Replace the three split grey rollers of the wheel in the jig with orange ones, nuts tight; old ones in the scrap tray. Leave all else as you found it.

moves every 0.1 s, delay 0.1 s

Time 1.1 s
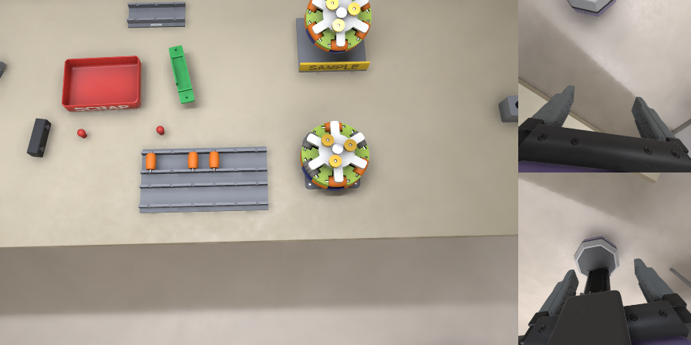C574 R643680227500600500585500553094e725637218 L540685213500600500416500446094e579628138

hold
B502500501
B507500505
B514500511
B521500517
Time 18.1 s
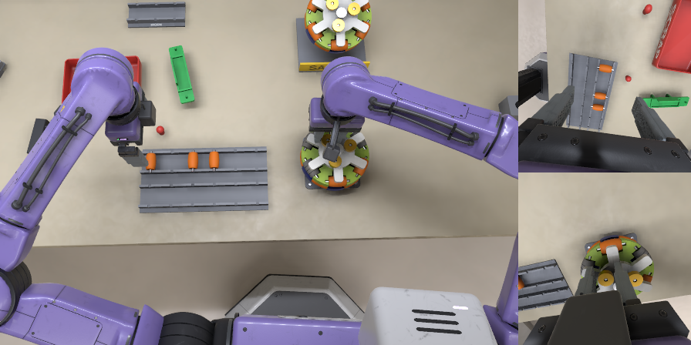C574 R531722331500600499600500503027e603657288 L441702323500600500497500600094e401668253

R495500497500432500500e503526510
R496500496500432501500e504526509
R496500495500432501500e505525507
R497500495500432501500e503525507
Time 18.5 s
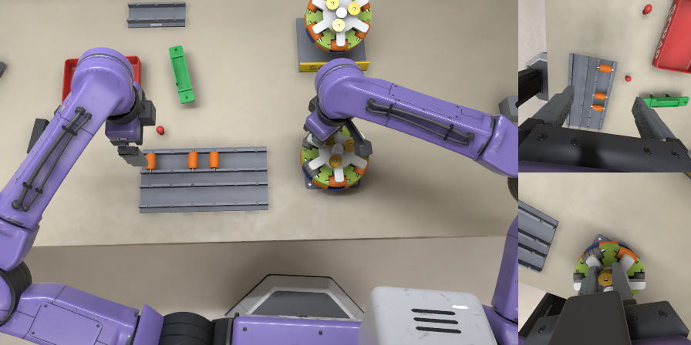C574 R529722330500600500559500580025e604667292 L441702323500600500497500600094e401668253

R499500495500436500500e503525506
R500500496500455500500
R500500498500481500514
R500500501500516500507
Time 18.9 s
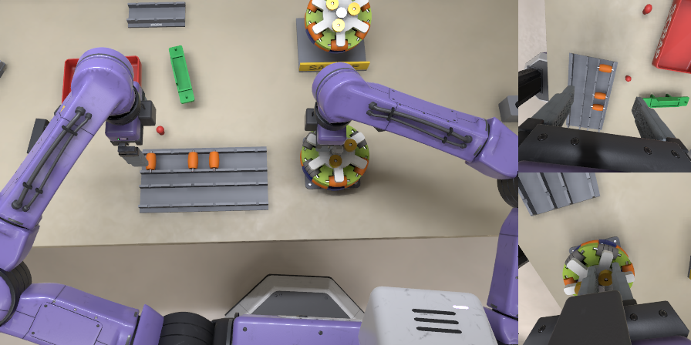C574 R529721328500600500498500600025e605674294 L441702323500600500497500600094e401668253

R500500503500545500500e499484496
R501500505500562500500
R503500505500567500500e499477493
R504500505500568500500e498476492
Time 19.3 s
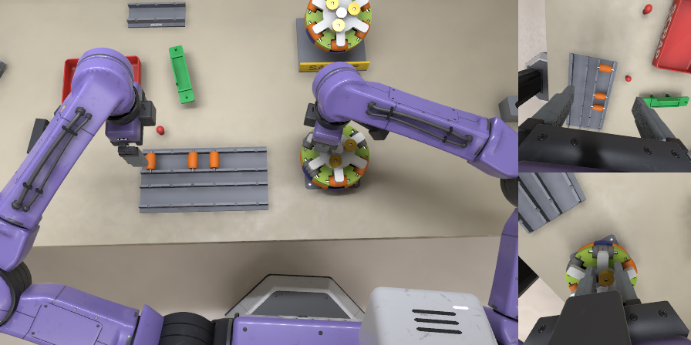C574 R529722329500600500535500594032e604669293 L441702323500600500497500600094e401668253

R505499504500568500500e498477492
R505499503500568500500e497476491
R505499502500564500500e497476490
R504500500500545500500e498484493
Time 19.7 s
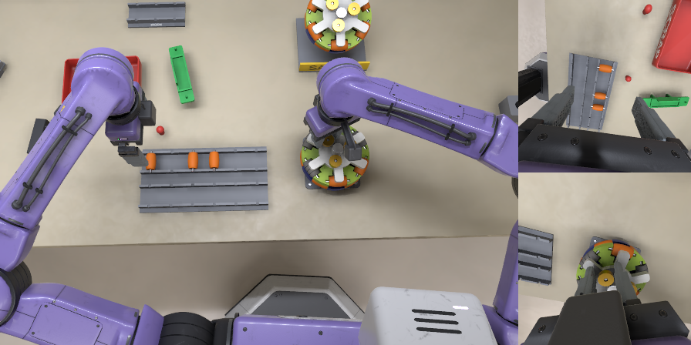C574 R530722331500600500593500536032e603661290 L441702323500600500497500600094e401668253

R502500500500519500488
R499500499500483500500
R496500499500455501500e503516507
R495500498500438501500e504523509
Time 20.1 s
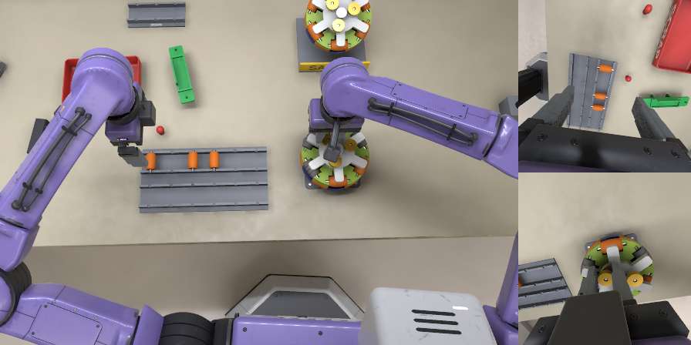C574 R531722331501600500600499505025e603657288 L441702323500600500497500600094e401668253

R495500497500433501500e504526510
R496500496500432500500e503526509
R496500495500432500500e503526508
R497500495500432500500e503526507
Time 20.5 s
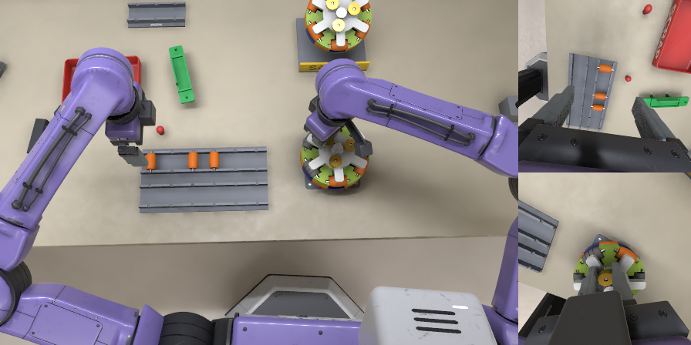C574 R529722330500600500559500581025e604668292 L441702323500600500497500600094e401668253

R498500495500436501500e502524506
R499500496500455500500e501517504
R500500498500481500514
R500500501500516500507
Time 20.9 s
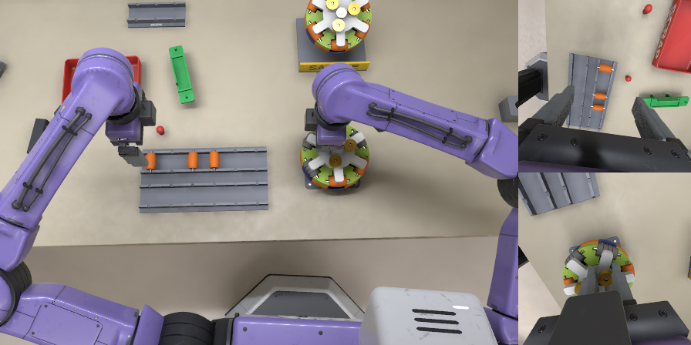C574 R529722328501600500495500600025e605674294 L441702323500600500497500600094e401668253

R501500503500545501500e499483496
R502499505500562500500
R503499505500567500500e497477494
R503499505500568500500e497477493
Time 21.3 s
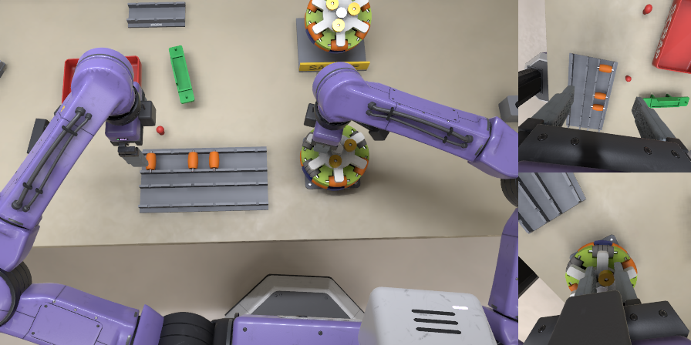C574 R529722329500600500535500594032e604669293 L441702323500600500497500600094e401668253

R504500504500568500500e498478492
R505500503500568500500e497476491
R505499502500564500500e497476490
R504499501500545500500e499483492
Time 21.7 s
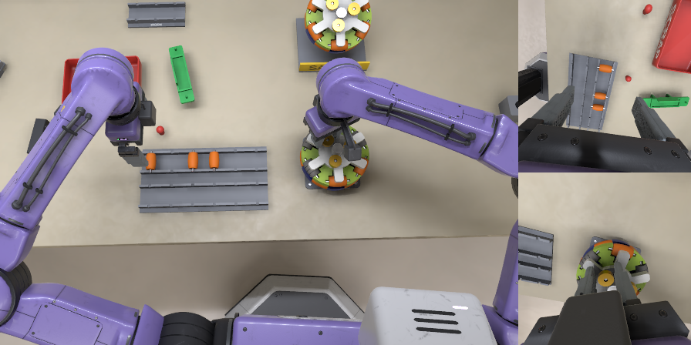C574 R530722331501600500593500536032e603661290 L441702323500600500497500600094e401668253

R502500500500519500488
R499500499500483500500
R497500499500455500500e504517507
R495500498500438501500
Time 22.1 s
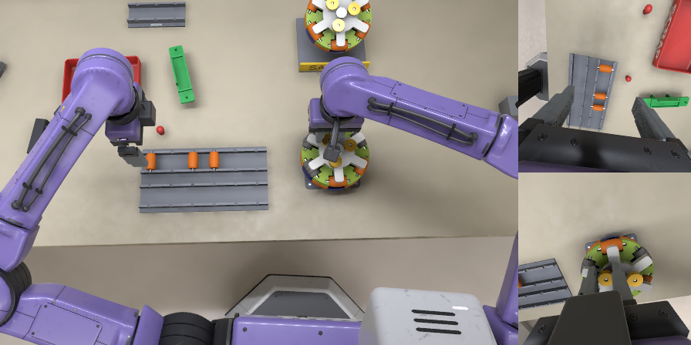C574 R531722331501600500600499505025e603657288 L441702323500600500497500600094e401668253

R495500497500433501500e504526510
R496500496500432501500e504526509
R497500495500432500500e504527508
R498500494500432500500e503526507
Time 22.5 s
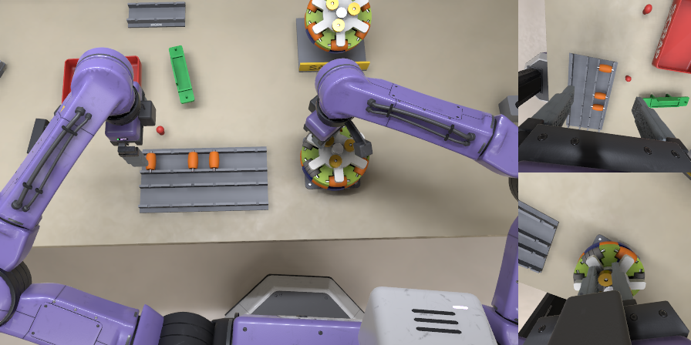C574 R529721330500600500567500574025e604665292 L441702323500600500497500600094e401668253

R499500494500436500500e502524506
R500500496499455500500e501517504
R500500498500481500514
R500500501500516500507
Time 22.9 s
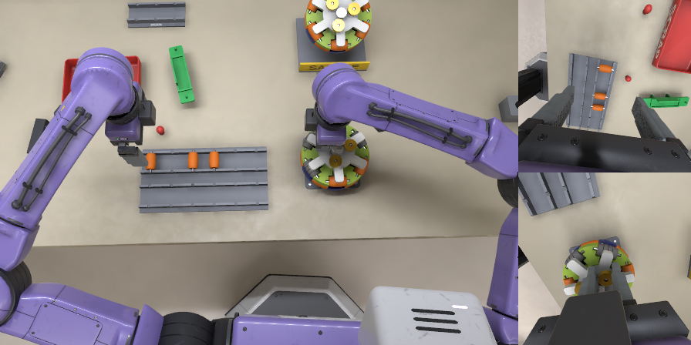C574 R529721328500600500495500600026e605674294 L441702323500600500497500600094e401668253

R501500503500545500500e497484497
R502500505500562500500
R503500505500567500500e498476493
R504499505500568500500e498475492
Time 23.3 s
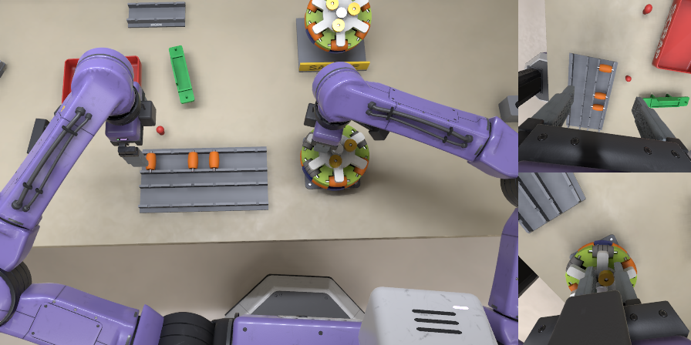C574 R529722329501600500535500594032e604669293 L441702323500600500497500600094e401668253

R504499504500568501500e497477492
R505499503500568500500e497476491
R505500502500564500500e497478491
R504499501500545500500
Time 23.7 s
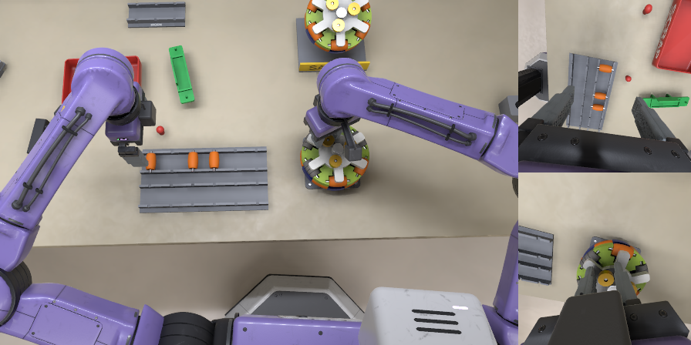C574 R530722331500600500593500536032e603661290 L441702323500600500497500600094e401668253

R502500500
hold
R500500500500501500500
hold
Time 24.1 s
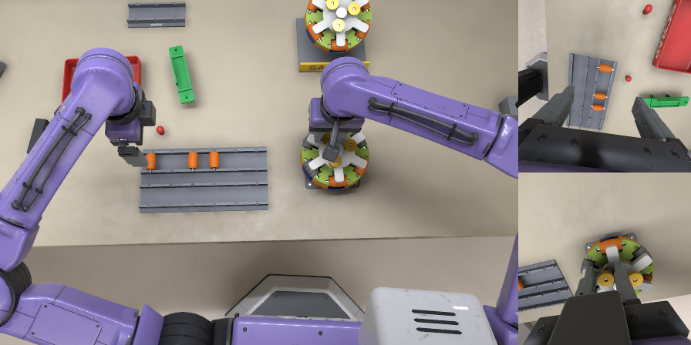C574 R531722331500600500600500498032e603656288 L441702323500600500497500600094e401668253

hold
R498500499500476500489
R496500499500453500500e503518507
R495500498500436501500e504525510
R495500497500433501500e504527510
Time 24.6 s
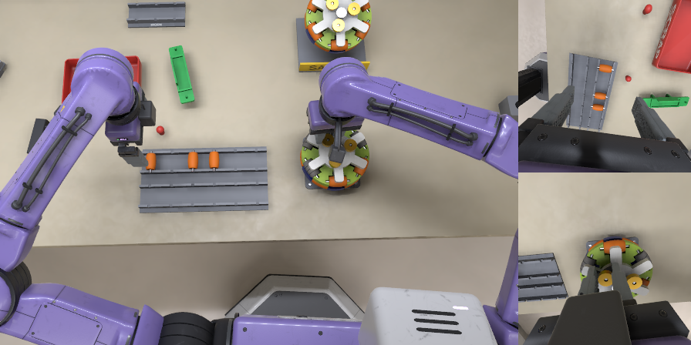C574 R531722331501600500598499521025e603659289 L441702323500600500497500600094e401668253

R496500496500432501500e504525509
R497500495500432500500e503525508
R498500494500432500500e503525507
R499500494500436500500e502524506
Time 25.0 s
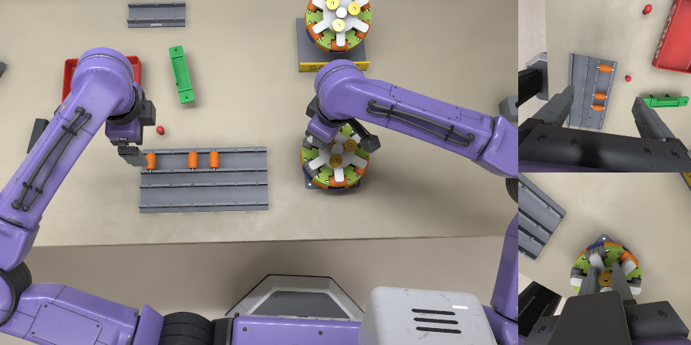C574 R529721330500600500550500586025e604668292 L441702323500600500497500600094e401668253

R500500496500455500500e501517504
R500500498500481500515
R500500501500517500507
R501500503500545500500e499483496
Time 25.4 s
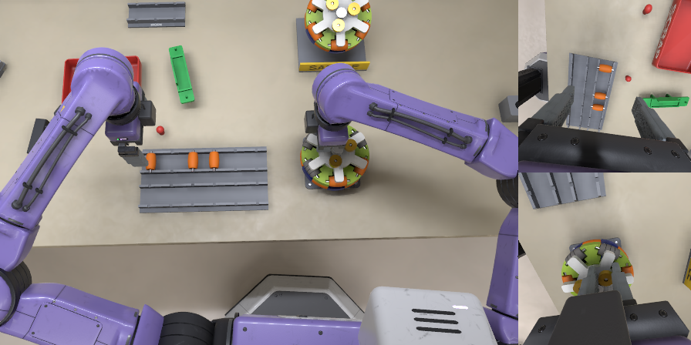C574 R529721328500600500494500600037e605674294 L441702323500600500497500600094e401668253

R502500505500562500500
R503500505500567500500e497477494
R503499505500568500500e497477493
R504499504500568500500e497477492
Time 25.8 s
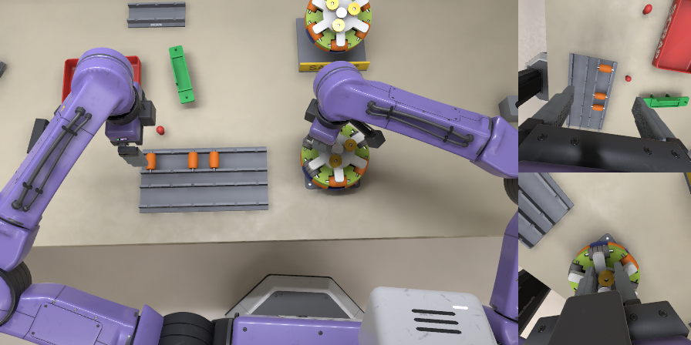C574 R529722330501600500554500584032e604667292 L441702323500600500497500600094e401668253

R505499503500568500500e497476491
R505499502500564500500e497477490
R504499501500545501500
R502500500500519501489
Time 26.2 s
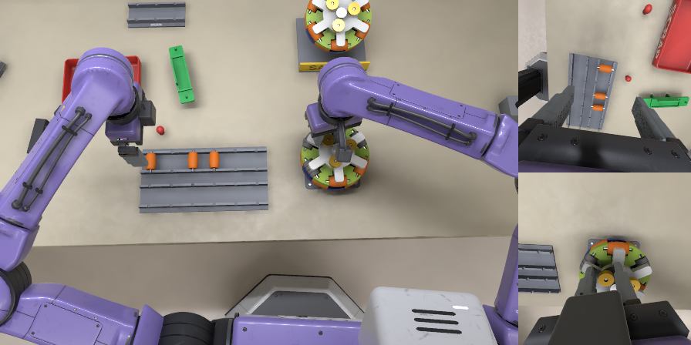C574 R531721331501600500599499517032e603659289 L441702323500600500497500600094e401668253

R499500499500483500500
R496500499500455500500e502516507
R495500498500438500500e503524510
R495500497500433500500e504527510
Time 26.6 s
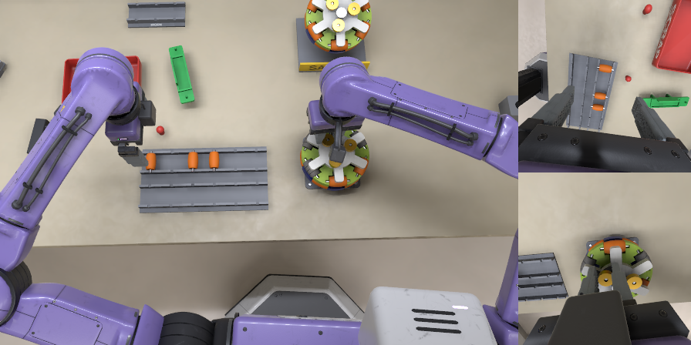C574 R531721331500600500598500521025e603658289 L441702323500600500497500600094e401668253

R496500496500432500500e503526509
R497500495500431500500e503525508
R498500494500432500500e503525507
R499500494499436500500e502524506
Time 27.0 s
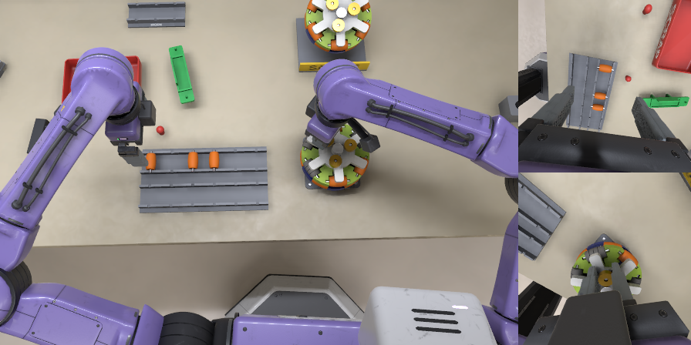C574 R529721330501600500550500586025e604668292 L441702323500600500497500600094e401668253

R500500496499455500500
R500500498499481500515
R500500501500517500507
R501500503500545500500e499484496
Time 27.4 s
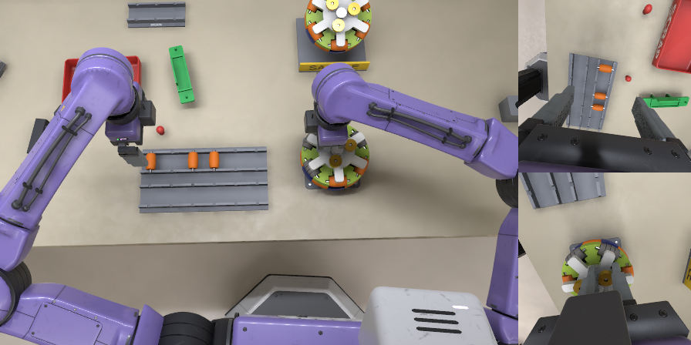C574 R529721328501600500495500600037e605673294 L441702323500600500497500600094e401668253

R502500505500562500500
R503500505500567500500e498478494
R504499505500568500500e497476493
R504499503500568501500e498477492
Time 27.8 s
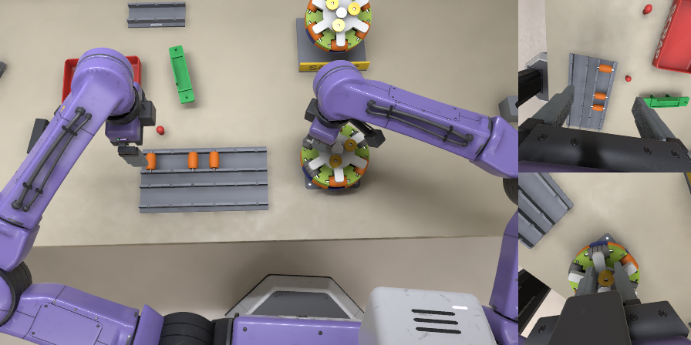C574 R529722330501600500554500584032e604667292 L441702323500600500497500600094e401668253

R505499503500568500500e498476490
R505500502500564500500e497477490
R504500501500545500500e498484493
R502500500500519500489
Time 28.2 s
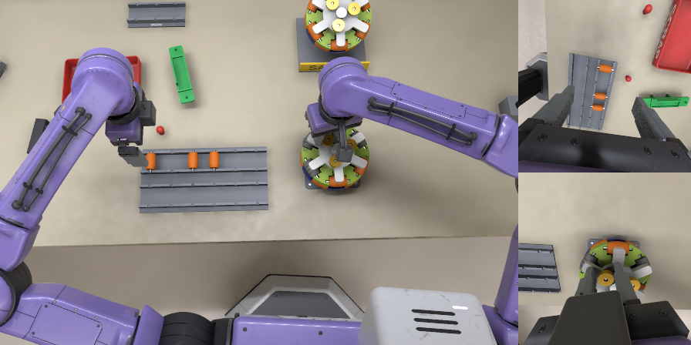C574 R531721331500600499599500517032e603659289 L441702323500600500497500600094e401668253

R499500499500483500500
R496499499500455500500e503516507
R495499498500438500500e505523509
R495499497500433501500e504526510
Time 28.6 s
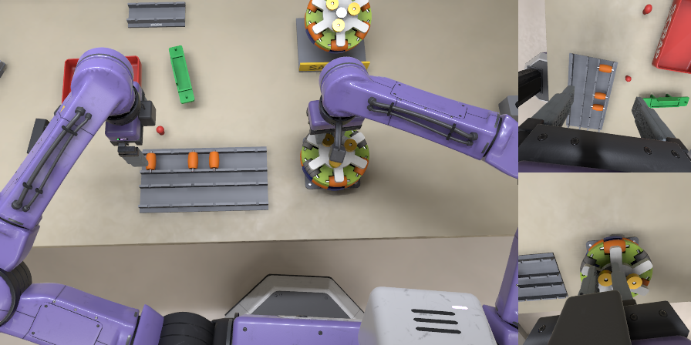C574 R531721331501600500598500521024e603659289 L441702323500600500497500600094e401668253

R496499496500432501500e504524508
R497499495500432500500e502525508
R498500495500432500500e502525507
R499500495500436500500e502524506
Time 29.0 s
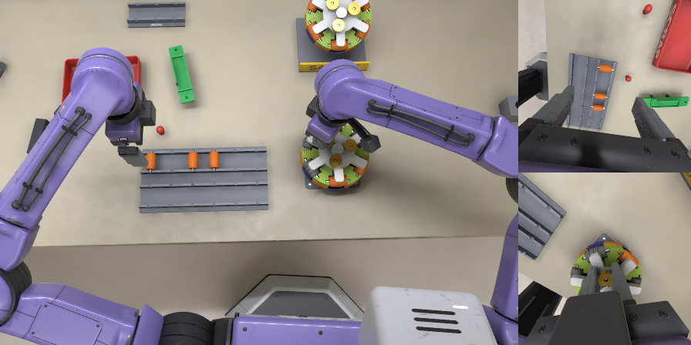C574 R529721330500600500551500586024e604668292 L441702323500600500497500600094e401668253

R499500496500455500500e501517504
R500500498500481500515
R500500501500516500508
R500500503500544500500e498483496
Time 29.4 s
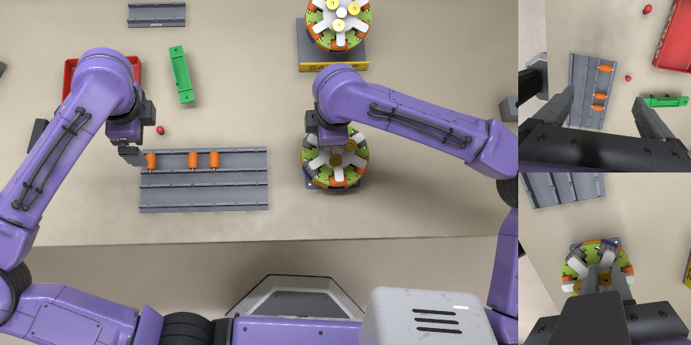C574 R529721328500600500495500600024e605673294 L441702323500600500497500600094e401668253

R501500505500562500500
R502500505500568500500e497478494
R504499504500568500500e497476493
R504499503500568500500e498477492
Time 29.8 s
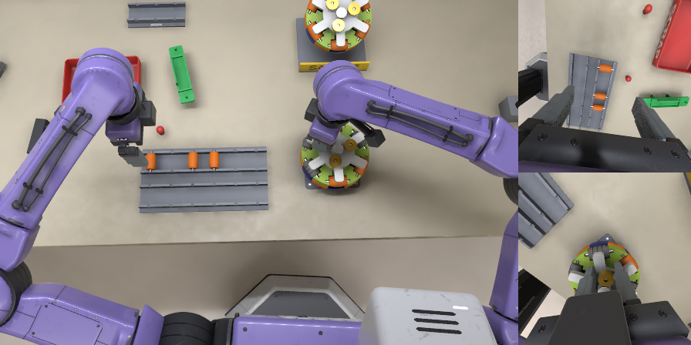C574 R529722330500600500554500584032e604667292 L441702323500600500497500600094e401668253

R505499503500568500500e498475490
R505500502500564500500e497477490
R504499501500545500500e499484493
Re500492496
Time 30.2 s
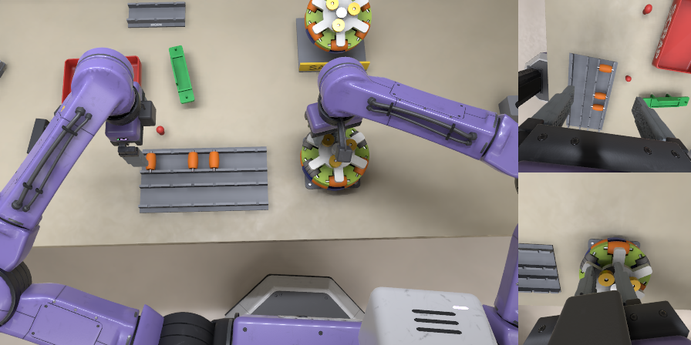C574 R531721331500600500599500517032e603659289 L441702323500600500497500600094e401668253

hold
R501500500500501500500
hold
R500500500
R500500500500496500488
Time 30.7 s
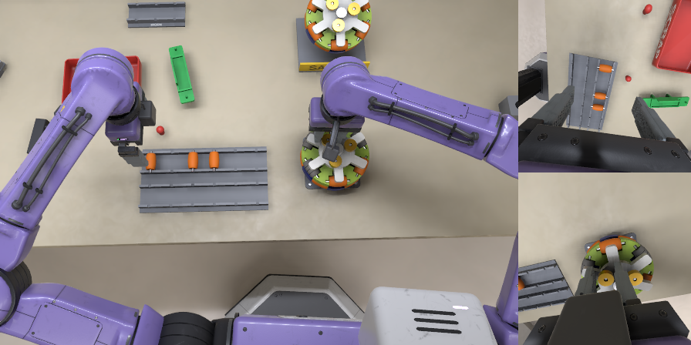C574 R531721331500600500600500497032e603656288 L441702323500600500497500600094e401668253

R498500500500476500500
R496500499500454500500e503517507
R495500498500438500500e503524510
R495500497500433501500e504526510
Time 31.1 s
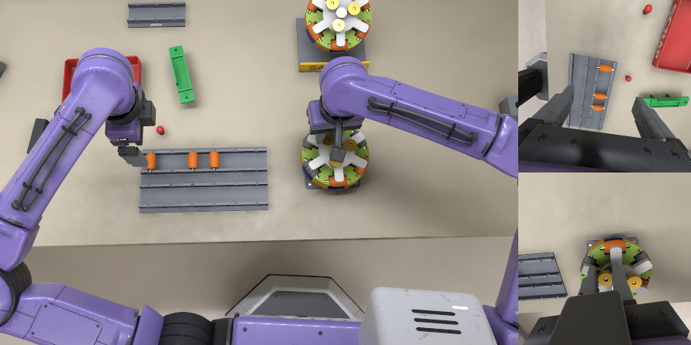C574 R531721331501600500598499522025e603659289 L441702323500600500497500600094e401668253

R496500496500432501500e503525509
R497500495500432501500e503525508
R498500494500432500500e503526507
R499500494500436500500e502524506
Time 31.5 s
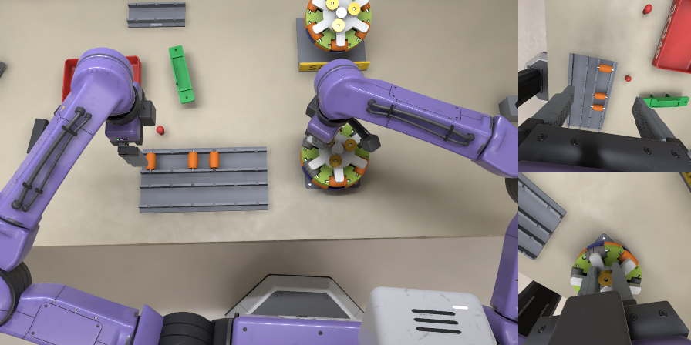C574 R529721330500600500550500587025e604668292 L441702323500600500497500600094e401668253

R500500496500456500500
R500500498500482500514
R500500501500517500507
R500500503500544500500e499484496
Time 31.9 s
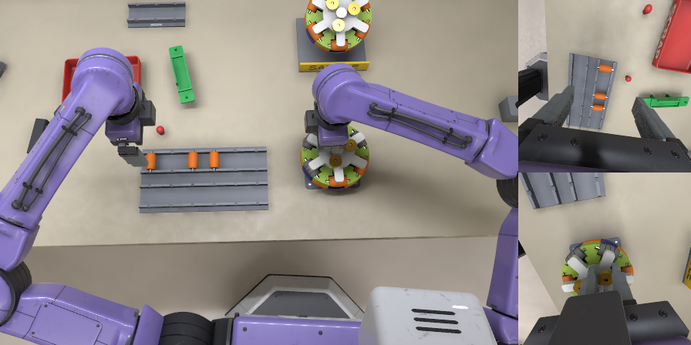C574 R529721328500600500494500600025e605674294 L441702323500600500497500600094e401668253

R502500505500561500500
R503500505500567500500e498478494
R504499505500568500500e498477493
R504499504500568501500e498477492
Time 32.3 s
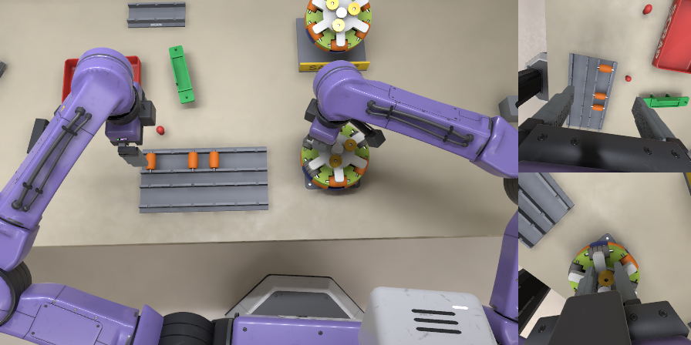C574 R529721330501600500554499584032e604667292 L441702323500600500497500600094e401668253

R505499503500568501500e497476491
R505500502500565500500e497477490
R504500500500545500500
R502500500500519500488
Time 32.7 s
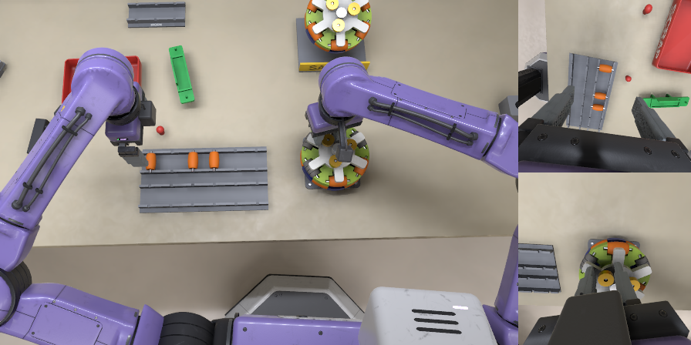C574 R531721331500600500600500508032e603657288 L441702323500600500497500600094e401668253

R499500499500483500500
R496499499500455500500e502516507
R495499498500438500500e503524510
R495499497500433500500e504527510
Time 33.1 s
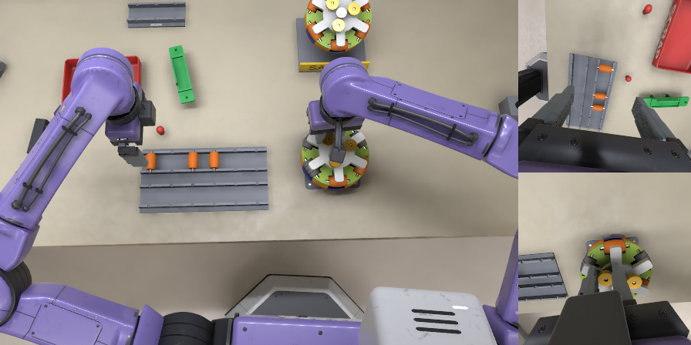C574 R531721331500600500595500531025e603661290 L441702323500600500497500600094e401668253

R496499496500432500500e503526509
R496499495500432500500e502525508
R498499495499432500500e501524507
R499499495499436500500e501523506
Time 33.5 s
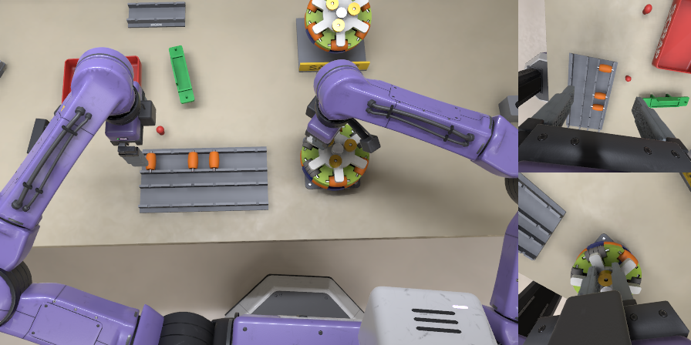C574 R529721330501600500550499586025e604668292 L441702323500600500497500600094e401668253

R500499496499455500500
R500499498500481501515
R500500501500517500507
R501500503500545500500e498482496
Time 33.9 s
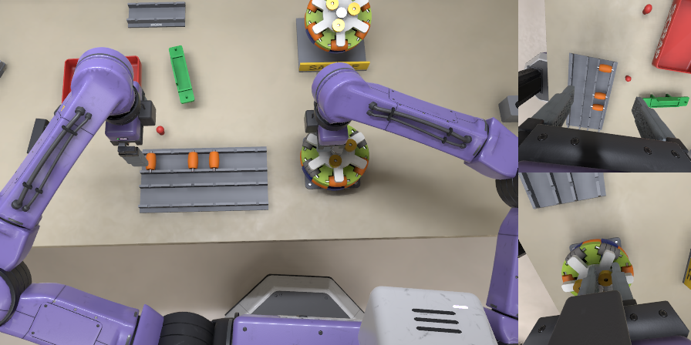C574 R529721328500600500495500600039e605673294 L441702323500600500497500600094e401668253

R501500505500562500500e497478495
R502500505500567500500e497478494
R504499505500568500500e497477493
R505499503500568500500e498475491
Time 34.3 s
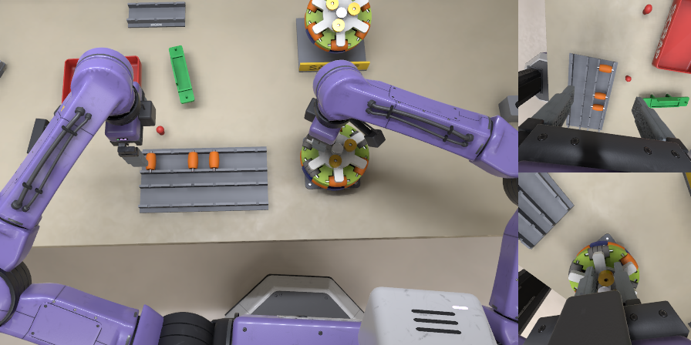C574 R529721330500600500554500584032e604667292 L441702323500600500497500600094e401668253

R505499503500568500500e498475490
R505500501500564500500e497476490
R504500501500545500500
R502500500500519500489
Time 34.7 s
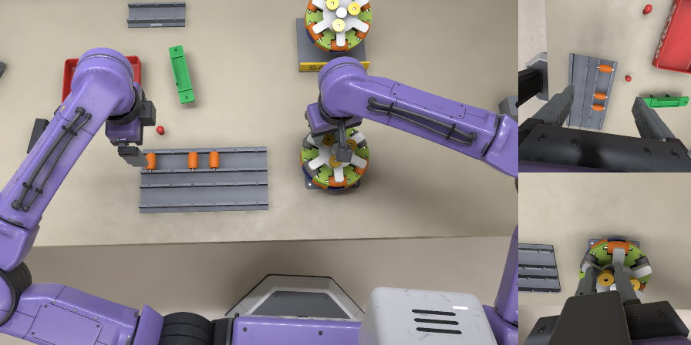C574 R531721331501600500600499509032e603657288 L441702323500600500497500600094e401668253

R499500500500483500500
R496500499500455501500e504517507
R495500498500438501500e505525510
R495500497500433501500e503527511
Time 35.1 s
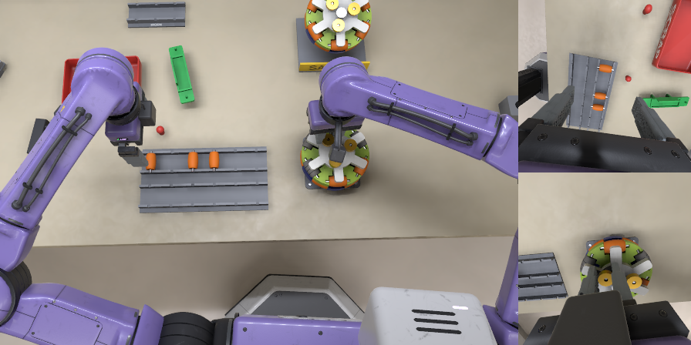C574 R531721331501600500598499521025e603658289 L441702323500600500497500600094e401668253

R496500496500432500500e503526509
R496500495500432500500e502525508
R498500495500432500500e503526507
R499500495500435500500e502524506
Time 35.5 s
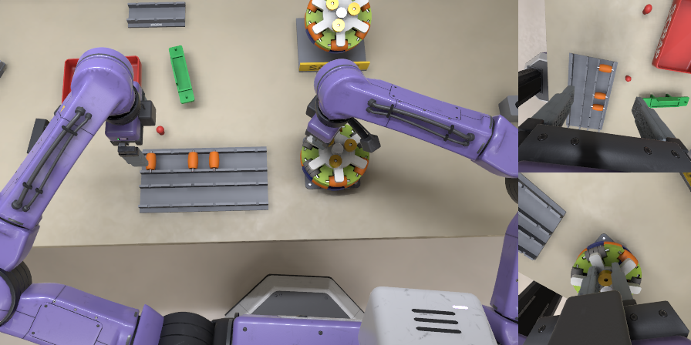C574 R529721330501600500551500586025e604668292 L441702323500600500497500600094e401668253

R499500496500455500500
R500500498500481500514
R500500501500517500507
R500500503500545500500e499484496
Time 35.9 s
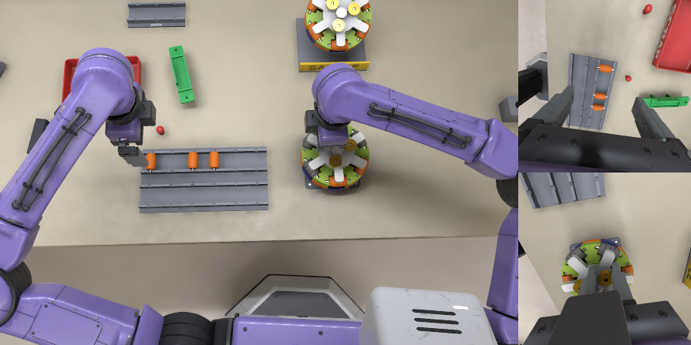C574 R529721328500600500494500600033e605674294 L441702323500600500497500600094e401668253

R501499505500562500500
R503499505500567501500e498478494
R504499505500568500500e498477493
R505500503500568500500e498478492
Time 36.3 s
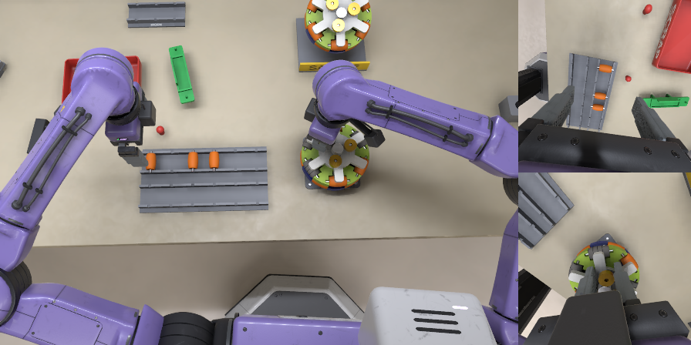C574 R529721330500600500563500578032e604665291 L441702323500600500497500600094e401668253

R505500503500568500500e497476491
R505500502500564500500e497477490
R504499501500545501500
hold
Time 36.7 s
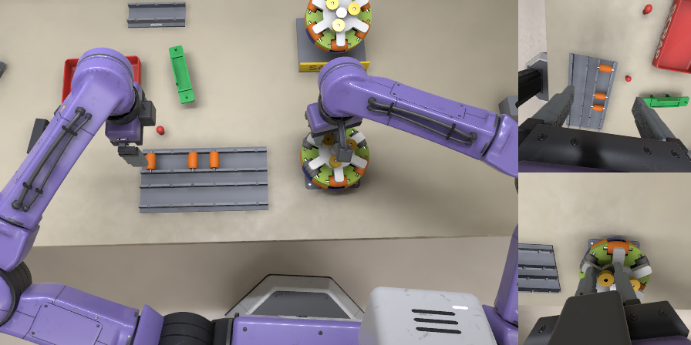C574 R531721331500600500599500517032e603659289 L441702323500600500497500600094e401668253

R501499500500506500500
hold
hold
R498500499500477500489
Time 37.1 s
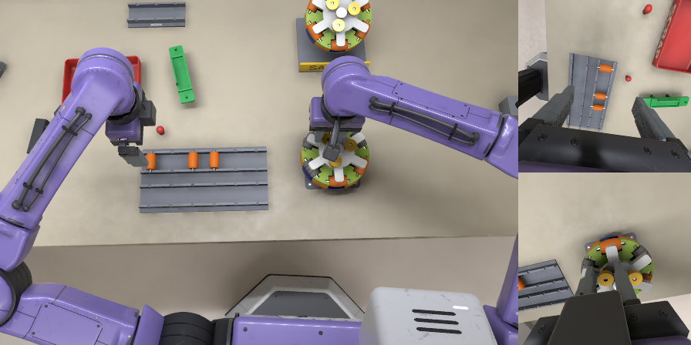C574 R531721331500600500600500497032e603656288 L441702323500600500497500600094e401668253

R496500499500453500500e503518508
R495500498500436500500e504524510
R495501497500433500500e504527510
R496501496500432501500e504526509
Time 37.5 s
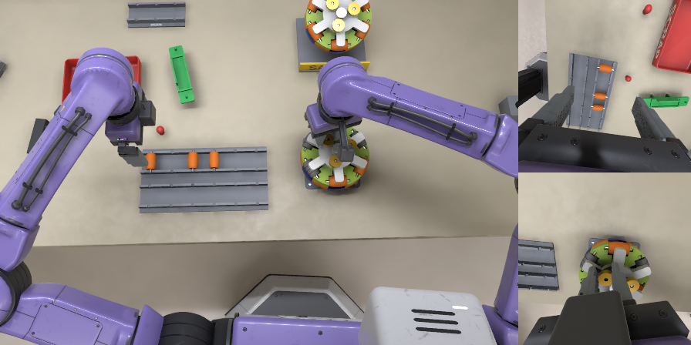C574 R530721331501600500587500550024e604663291 L441702323500600500497500600094e401668253

R497501495500432500500e503526508
R498501494499432500500e503526507
R499501494499436500500e502525506
R499501496499455500500
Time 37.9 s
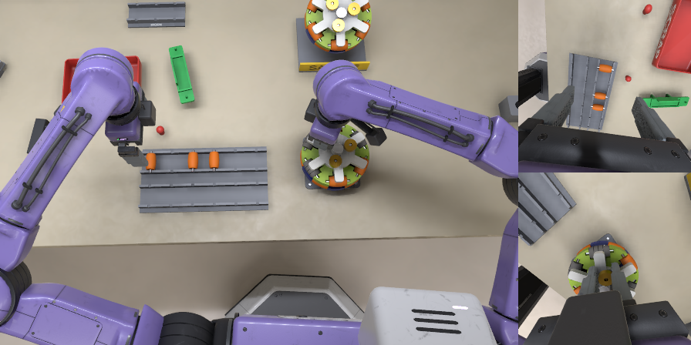C574 R529721329501600500532500595024e604670293 L441702323500600500497500600094e401668253

R500501498500481501515
R500501501500516501508
R501500504500545500500e500484496
R501499505500562500500e497477495
